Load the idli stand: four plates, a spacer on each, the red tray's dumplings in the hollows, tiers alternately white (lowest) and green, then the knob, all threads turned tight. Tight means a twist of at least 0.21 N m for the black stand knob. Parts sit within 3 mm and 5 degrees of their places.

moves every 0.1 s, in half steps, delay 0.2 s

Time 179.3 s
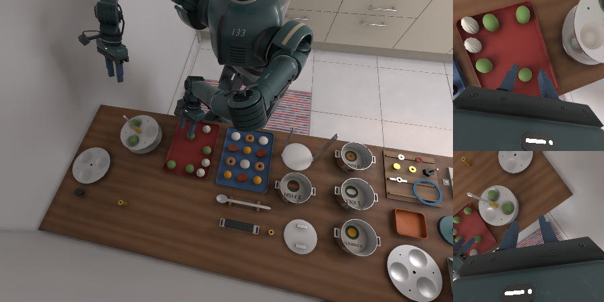C566 R383651397468587461422500563041e394604494 L446689355466587463427500568043e506605324

R500488518500526500500
R501494508
hold
hold
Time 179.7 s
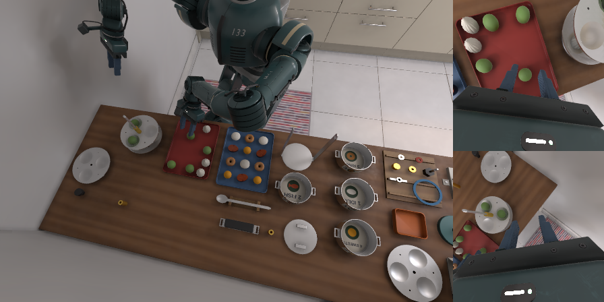C566 R383647403460586470440500580041e394602494 L446689355466587463427500568043e506605324

hold
L503514500
L504528501
L506542502502500501500
L503548503
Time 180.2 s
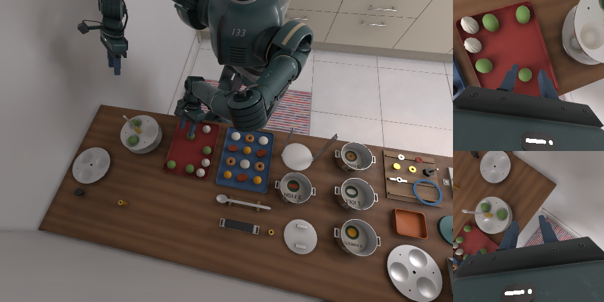C566 R383647403460586470440500580041e394602494 L446690355466587463427500568043e506606324

L502544501
L500530500499502502500
L502516501
L502506501500500500500
